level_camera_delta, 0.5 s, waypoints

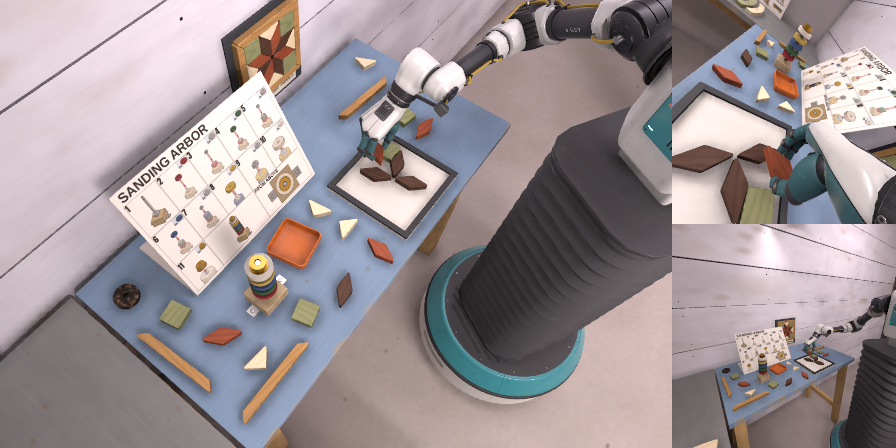R 132 977 746, -1 100 1, -79 0 -62, 32, tips 15 24 125, 24 71 125, 6 71 125, -10 41 59, -22 41 54. Base. Camera 1051, 2 88 48, 100 -3 0

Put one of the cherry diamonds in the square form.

R522514489499473499485t500504498i500498500m500498499r500500500l500500500 B500500500
